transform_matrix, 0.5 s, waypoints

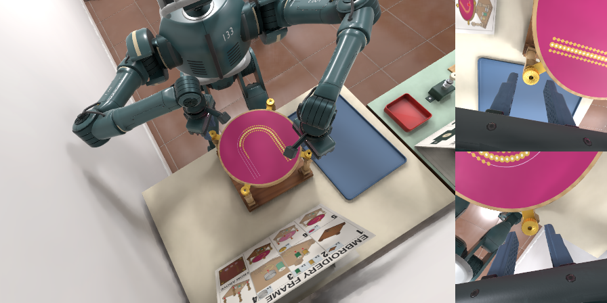R 352 -88 231, 1 0 -100, 86 -51 0, 37. L 518 170 231, 0 0 -100, -97 -24 0, 37. Base. Camera 785 -4 982, -42 -6 -91, 27 95 -18
right matrix: 0.507 0.862 0.005 0.352 0.862 -0.507 0.002 -0.088 0.004 0.004 -1.000 0.231; gripper: 0.037
left matrix: 0.239 -0.971 -0.001 0.518 -0.971 -0.239 0.000 0.170 0.000 0.001 -1.000 0.231; gripper: 0.037
base: 0.000 0.000 0.000

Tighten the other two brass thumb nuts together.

right matrix: 0.511 0.860 0.004 0.351 0.860 -0.511 0.000 -0.087 0.002 0.003 -1.000 0.210
left matrix: 0.237 -0.972 0.000 0.517 -0.972 -0.237 0.000 0.171 0.000 0.000 -1.000 0.211
